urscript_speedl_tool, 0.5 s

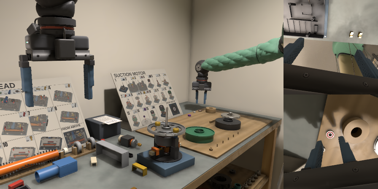R 362 314 1455, 0 100 0, 97 0 -24, 34. L -163 97 489, 0 100 0, 79 0 62, 110. Base. Camera 1204, 0 18 98, 100 -1 0

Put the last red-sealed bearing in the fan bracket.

speedl(in_tool([0.000, -0.003, 0.083, 0.00, 0.00, 0.00]), a=5) # right
rq_move(176) # right
speedl(in_tool([0.000, 0.000, 0.000, 0.00, 0.00, 0.00]), a=5) # left
rq_move(0) # left
set_base([0.000, 0.000, 0.000])
